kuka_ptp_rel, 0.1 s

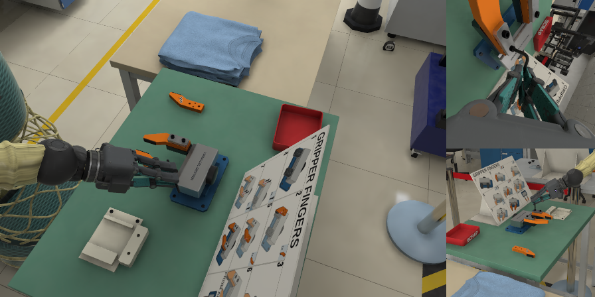R joints 140 35 36 118 25 17 12, 806 -62 122, 72 50 -48, 35 33 88, 4. Torso joints 455. Camera 1060 -401 787, -21 55 -81, 92 38 2

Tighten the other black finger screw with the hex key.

PTP_REL {A1 0.46, A2 -0.77, A3 -0.15, A4 0.61, A5 1.13, A6 2.34, A7 0.95}
GRIP(0.0)
